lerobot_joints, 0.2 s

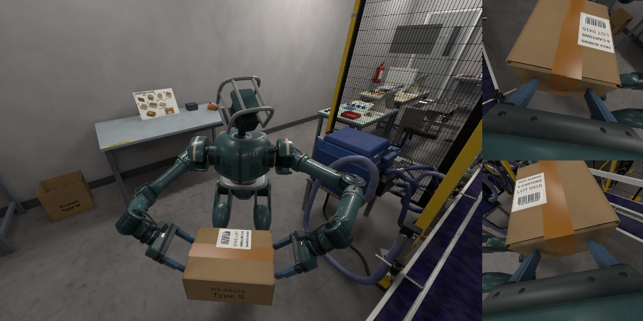R joints 63 39 -39 83 -76 89 -52, 529 -147 894, 1 75 -66, 100 -1 0, 90. L joints 89 49 -83 82 -50 70 -63, 530 150 893, 0 -75 -66, -100 1 0, 90. Torso joints 230. Base. Camera 928 64 1503, -85 -6 -51, -7 100 0
{"right_j1.pos": 62.6, "right_j2.pos": 39.0, "right_j3.pos": -39.4, "right_j4.pos": 82.9, "right_j5.pos": -76.3, "right_j6.pos": 89.0, "right_j7.pos": -51.7, "right_grip.pos": 82, "left_j1.pos": 88.8, "left_j2.pos": 49.2, "left_j3.pos": -83.3, "left_j4.pos": 82.0, "left_j5.pos": -49.5, "left_j6.pos": 70.4, "left_j7.pos": -63.4, "left_grip.pos": 82, "t1.pos": 229.6, "forward.pos": 0.0, "left.pos": 0.0, "turn_left.pos": 0.0}

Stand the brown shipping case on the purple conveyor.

{"right_j1.pos": 62.2, "right_j2.pos": 38.3, "right_j3.pos": -39.3, "right_j4.pos": 83.7, "right_j5.pos": -75.7, "right_j6.pos": 87.9, "right_j7.pos": -51.4, "right_grip.pos": 82, "left_j1.pos": 88.5, "left_j2.pos": 48.9, "left_j3.pos": -82.9, "left_j4.pos": 83.0, "left_j5.pos": -49.0, "left_j6.pos": 68.7, "left_j7.pos": -62.8, "left_grip.pos": 81, "t1.pos": 230.0, "forward.pos": 4.9, "left.pos": 0.7, "turn_left.pos": 1.3}
